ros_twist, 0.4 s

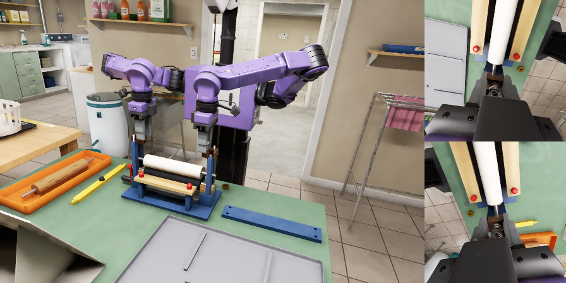R 492 -133 231, 0 0 -100, 100 6 0, 31. L 479 93 230, 0 -1 -100, -100 -5 0, 31. Base. Camera 1193 381 586, -86 -32 -40, -37 93 6

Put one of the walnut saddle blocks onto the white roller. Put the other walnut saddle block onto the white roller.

right_twist: {linear: {x: 0.000, y: 0.000, z: -0.044}, angular: {x: 0.00, y: 0.00, z: 0.00}}
right_gripper: {position: 0.026}
left_twist: {linear: {x: -0.001, y: 0.002, z: -0.044}, angular: {x: 0.00, y: 0.00, z: 0.00}}
left_gripper: {position: 0.026}
cmd_vel: {linear: {x: 0.000, y: 0.000}, angular: {z: 0.000}}
